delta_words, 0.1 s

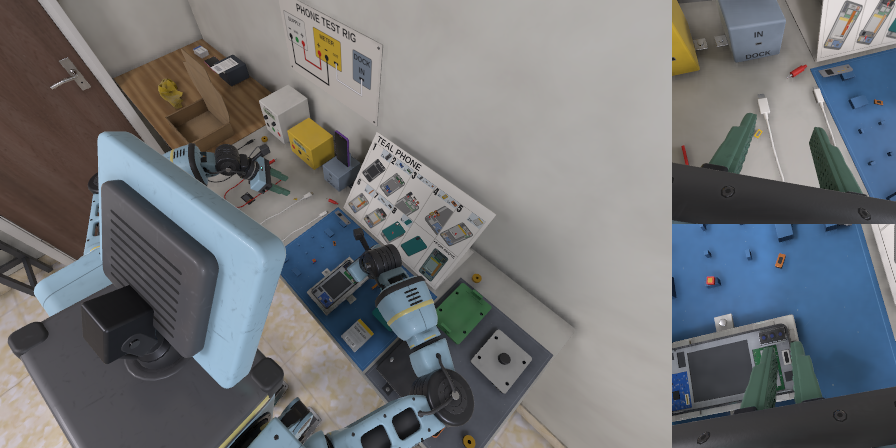R 12 892 412, -31 88 36, 76 0 65, 15. L -217 826 680, 67 74 12, 18 -1 -98, 54. Base. Camera 945, -5 85 53, 100 5 0

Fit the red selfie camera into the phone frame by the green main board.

R right 0 tipaway 0 open 5 L right 0 B500500500
